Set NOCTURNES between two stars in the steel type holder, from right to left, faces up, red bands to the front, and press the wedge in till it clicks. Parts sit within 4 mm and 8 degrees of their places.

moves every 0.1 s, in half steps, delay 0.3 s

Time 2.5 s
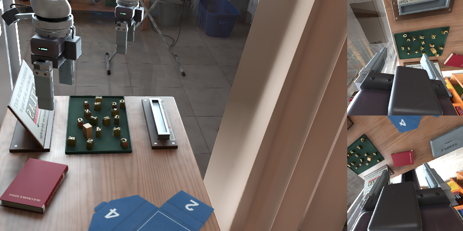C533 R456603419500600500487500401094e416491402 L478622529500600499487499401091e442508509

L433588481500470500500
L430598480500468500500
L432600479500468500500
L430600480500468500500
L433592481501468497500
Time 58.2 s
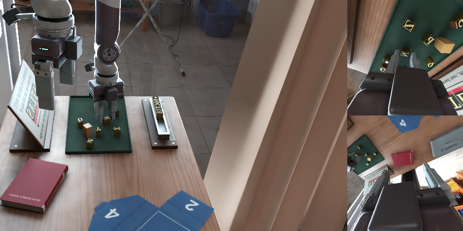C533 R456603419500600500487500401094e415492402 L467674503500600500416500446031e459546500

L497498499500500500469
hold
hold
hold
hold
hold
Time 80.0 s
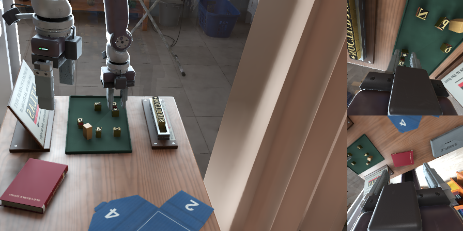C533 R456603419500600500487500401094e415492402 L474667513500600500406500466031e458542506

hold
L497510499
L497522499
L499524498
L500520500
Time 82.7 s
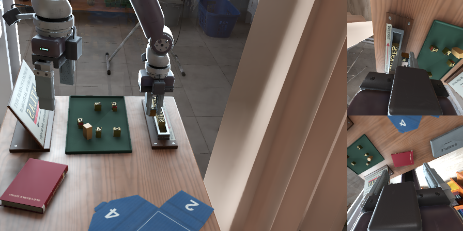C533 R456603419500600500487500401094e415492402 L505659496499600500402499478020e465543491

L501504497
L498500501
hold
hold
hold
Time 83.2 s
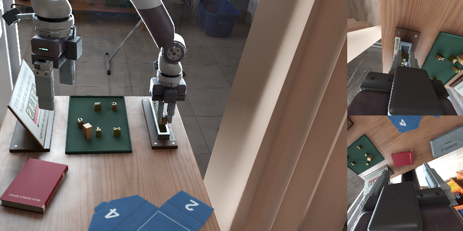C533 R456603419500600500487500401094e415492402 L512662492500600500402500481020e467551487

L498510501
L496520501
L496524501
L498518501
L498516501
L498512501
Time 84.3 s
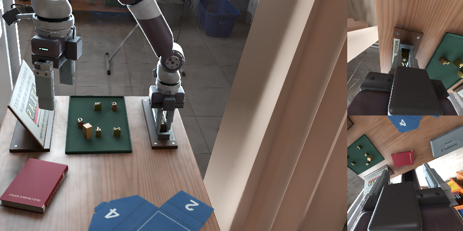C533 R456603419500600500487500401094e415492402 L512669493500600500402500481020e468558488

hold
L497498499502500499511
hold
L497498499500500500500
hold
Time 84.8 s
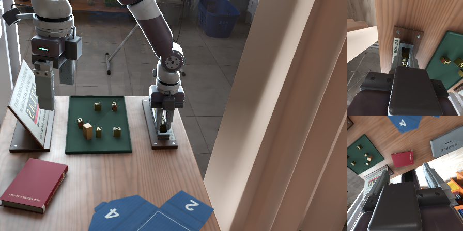C533 R456603419500600500487500401094e415492402 L512669493500600500402500482021e468558488

L499490498
L499476498
L493462498500502500500
L481456496500508500500
L462464491500518500500
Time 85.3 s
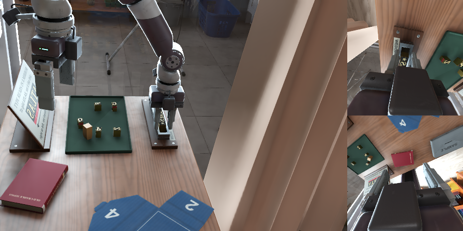C533 R456603419500600500487500401094e415492402 L512668493500600500402500482031e468557488

L432482485500534500500
L412494482500546500500
L403500481501550502500
L400502480501552502500
L399504481499552503500
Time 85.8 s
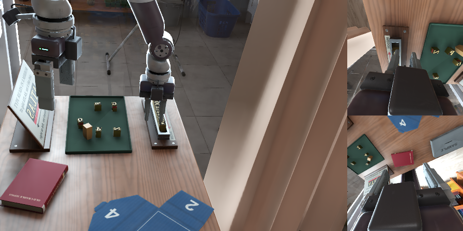C533 R456603419500600500487500401094e415492402 L502661491501600500400501500031e466545487

L400504480498552501500
L400504480500552500500
Re500502500 L400504480500550500500e499490487
Re500504500 L405504481501548502500e506496489
Re500504500 L421502485501540502500e505500490
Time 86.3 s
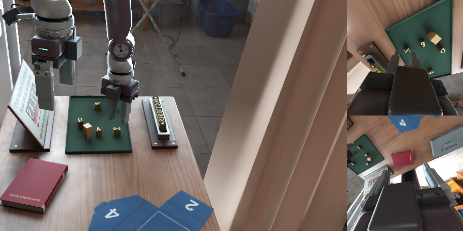C533 R456603419500600500487500401094e415492402 L477662487501600500411501545031e461536485

L449500490500526500500
L474500493498514501500
L490500497
hold
hold
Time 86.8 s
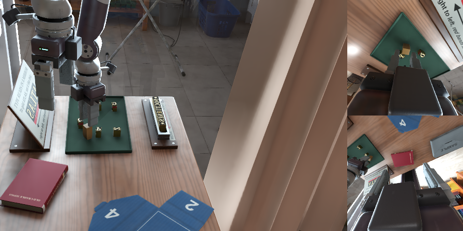C533 R456603419500600500487500401094e415492402 L457663483500600500432500573031e460535482

hold
L497510499500498500500
L498522501
L498530501
L497528499
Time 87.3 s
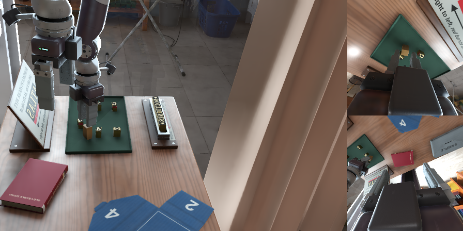C533 R456603419500600500487500401094e415492402 L457664483500600500432500573031e461536483

L497520499
L499510498
hold
hold
L498498501502498499469
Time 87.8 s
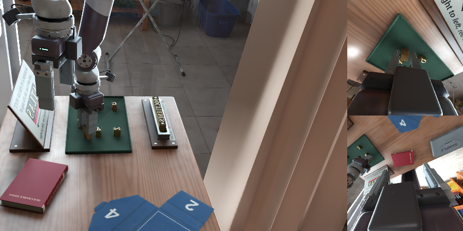C533 R456603419500600500487500401094e415492402 L457670483500600500432500573031e462542483

hold
L497498499500500500500
hold
hold
hold
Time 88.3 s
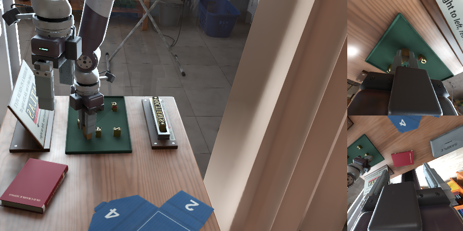C533 R456603419500600500487500401094e415492402 L457670483500600500431500572019e462543482

L499484498
L500466500
L507442502500496500500
L520428503500488500500
L549442505500474500500
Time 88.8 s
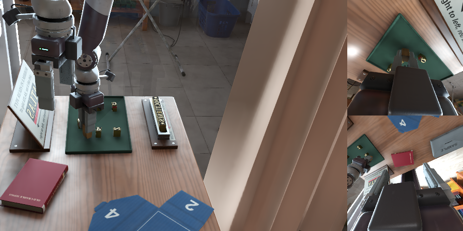C533 R456603419500600500487500401094e415492402 L457668483500600500431500572019e462542482

L574468508500460500500
L592486512500452500500
L599494513500448500500
L599496513500448500500
L597498512502450499500
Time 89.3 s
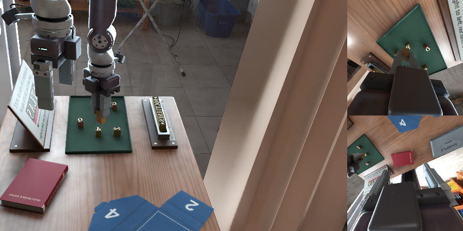C533 R456603419500600500487500401094e415492402 L472656485500600500414500552019e460529484

L597498512501450497500
L595498513501450497500
L592504512501450497500
L585512510501454497500
L562512506499468498500
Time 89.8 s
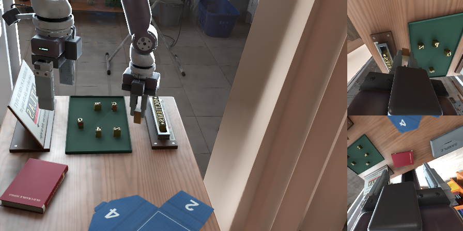C533 R456603419500600500487500401094e415492402 L496656488499600500401500512019e464534485

L536508504499482498500
L513504501501492497500
L502502499
hold
hold
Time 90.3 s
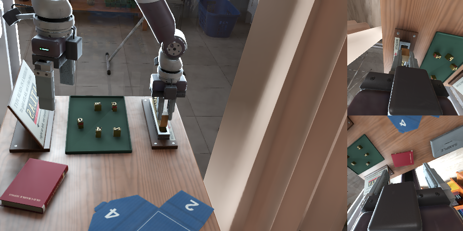C533 R456603419500600500487500401094e415492402 L512659490500600500402500482019e468546486

hold
L497508499
L498518501
L498522501
L498518501
L496514500500500500500
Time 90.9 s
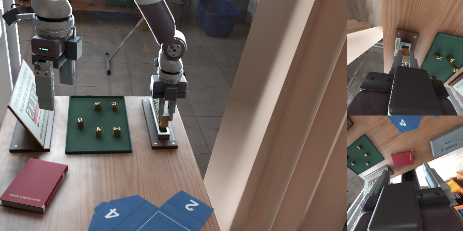C533 R456603419500600500487500401094e415492402 L512660490500600500402500482019e468548486

L498510501
L498510501
L497508499
L497504499
hold
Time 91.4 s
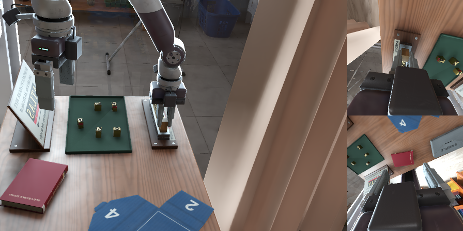C533 R456603419500600500487500401094e415492402 L512665491500600500402500482019e468553487

hold
hold
L497506499
L497510499
L497514499
L497518499
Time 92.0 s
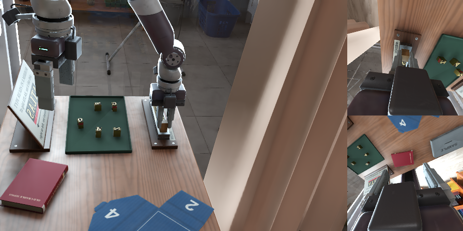C533 R456603419500600500487500401094e415492402 L512666491500600500402500482019e469554487

L497524499
L497528499
L498530501
L498534501
hold
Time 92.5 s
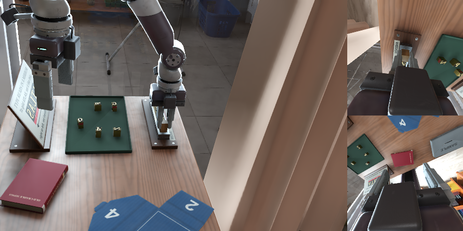C533 R455602419501600500487500401094e415492402 L512666491500600500402500482019e469555487

hold
hold
L497522499
L497510499
L497504499
L497498499
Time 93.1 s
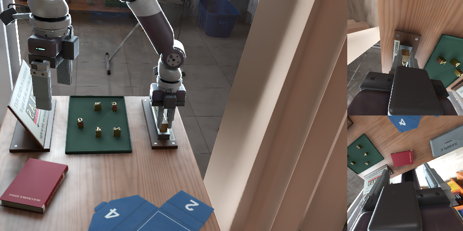C533 R455602418501600500487500401094e415492402 L512666491500600500402500482019e469555487

L497496499
L497494499
hold
hold
L497496499
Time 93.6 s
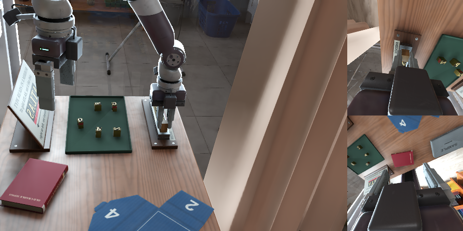C533 R456603419500600500487500401094e415492402 L512666491500600500402500482019e469554487

hold
hold
hold
L497496499500500500511
hold
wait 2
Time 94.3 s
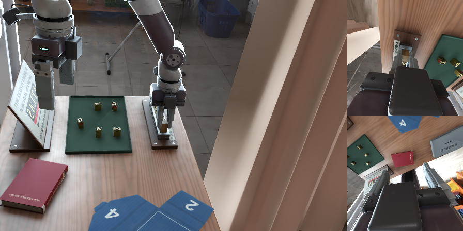C533 R456603419500600500487500401094e414492402 L512666491500600500402500482019e469554487

L497494499500500500510
L497482499
L496462500
L487436499
L480414497
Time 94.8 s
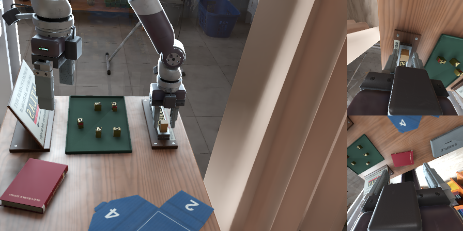C533 R456603419500600500487500401094e415492402 L512666491500600499402500482040e468553487

L469408497
L464416496
L469440497
L480466497501500502500
L490486497
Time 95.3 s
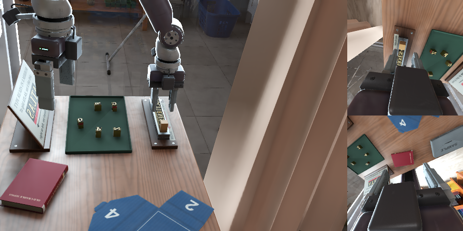C533 R456603419500600500487500401094e415492402 L509649490501600500402501482040e465536486

hold
L497498499
hold
hold
hold
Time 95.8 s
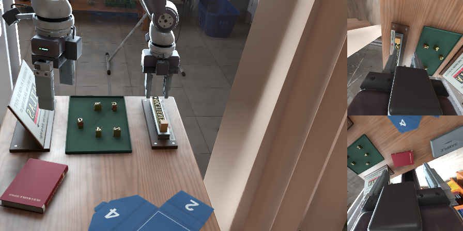C533 R456603419500600500487500401094e415492402 L505641490500600500402500482040e462527486

hold
hold
hold
hold
hold
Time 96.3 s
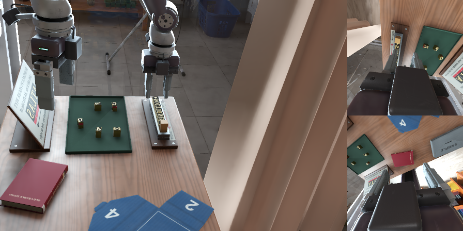C533 R456603419500600500487500401094e415492402 L505641490500600500402500482040e462527486

hold
hold
hold
hold
hold
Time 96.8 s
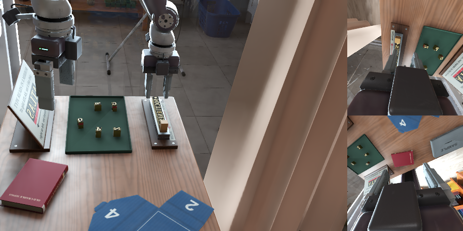C533 R456603419500600500487500401094e415492402 L505641490500600500402500482040e462527486

done
